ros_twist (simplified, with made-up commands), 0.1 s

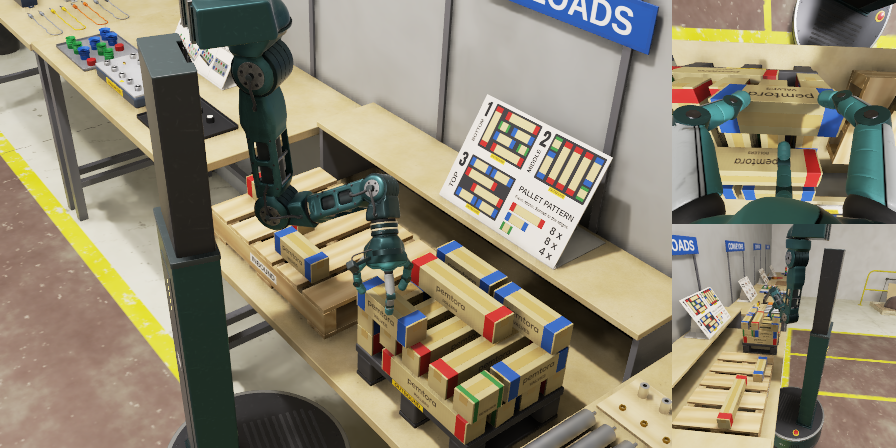R 270 -242 308, 1 0 -100, 20 98 0, 87, tips 0 -52 153, 46 26 153, -44 25 153. Base. Camera -315 -1627 1520, 27 78 -56, 95 -33 -1

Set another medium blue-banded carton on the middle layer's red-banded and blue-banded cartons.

twist: {linear: {x: 0.028, y: 0.197, z: 0.049}, angular: {x: -0.04, y: 0.05, z: 0.61}}
gripper: {position: 0.084}
thumb: {thumb_x: 0.000, thumb_y: 0.000, thumb_z: 0.000}
index: {index_x: 0.000, index_y: 0.000, index_z: 0.000}
middle: {middle_x: 0.000, middle_y: 0.000, middle_z: 0.000}
cmd_vel: {linear: {x: 0.000, y: 0.000}, angular: {z: 0.00}}
